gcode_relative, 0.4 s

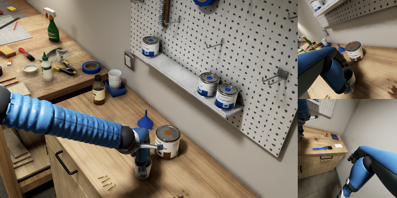R 600 -67 293, 0 0 -100, 100 0 0, 154, tips 26 -17 196, 37 167 199, 7 168 200, -22 168 194. L 802 479 79, 17 2 -99, 9 -100 0, 76, tips 27 -24 198, 37 -126 200, 7 -127 200, -22 -128 194. Camera 891 -434 1096, -7 79 -60, 99 13 5

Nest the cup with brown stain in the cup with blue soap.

T1 G91 G1 X-0.9 Y-1.3 Z1.6
T2 G91 G1 X-0.1 Y0.1 Z0.0 A0.0 B0.0 C0.0 S77.0
